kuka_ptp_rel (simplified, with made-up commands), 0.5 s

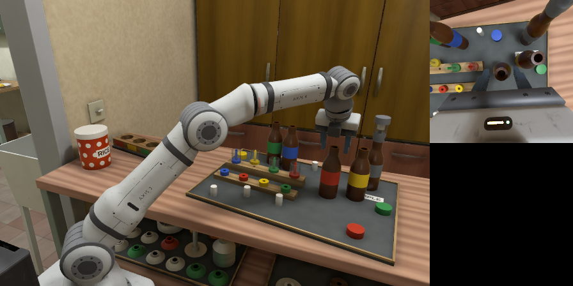R joints 49 40 44 15 79 -43, 570 -504 1306, 37 -4 -93, -12 -99 -1, 54. Torso joints 590. Base. Camera -335 -500 1662, 85 37 -38, 39 -92 -1

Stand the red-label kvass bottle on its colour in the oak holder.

PTP_REL {A1 -0.01, A2 -0.33, A3 1.94, A4 0.10, A5 -1.57, A6 -0.43}
